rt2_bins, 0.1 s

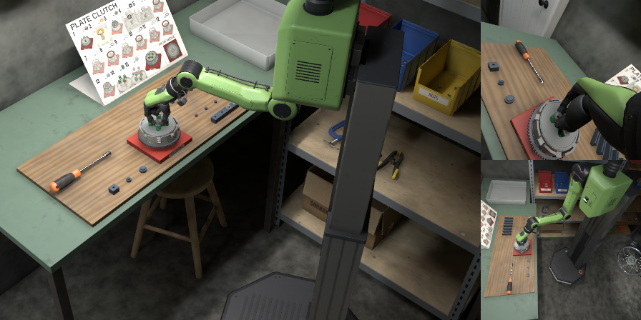R 511 -166 971, 0 -4 -100, 100 2 0, 5, tips 11 33 125, 16 61 125, 7 45 76, -10 41 68. Base. Camera -66 1321 2317, 15 -71 -69, -97 -24 4

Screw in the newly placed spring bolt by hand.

0 128 128 128 128 128 128 237 128 124 128 128 132 128 128 128 128 128 128 128 128 128 128
